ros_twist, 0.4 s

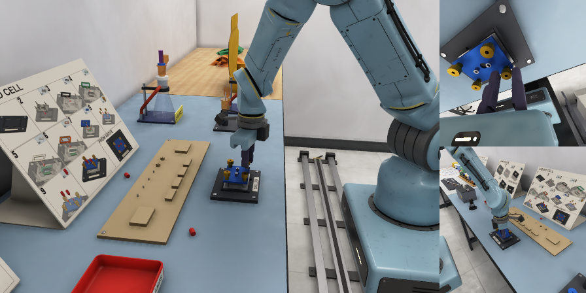R 426 -79 60, 1 -1 -100, -30 -96 0, 21. Base. Camera 382 765 459, 13 -91 -40, -99 -14 1

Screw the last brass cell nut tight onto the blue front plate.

twist: {linear: {x: 0.018, y: 0.002, z: -0.001}, angular: {x: -0.01, y: 0.00, z: 2.11}}
gripper: {position: 0.021}
cmd_vel: {linear: {x: 0.000, y: 0.000}, angular: {z: 0.000}}
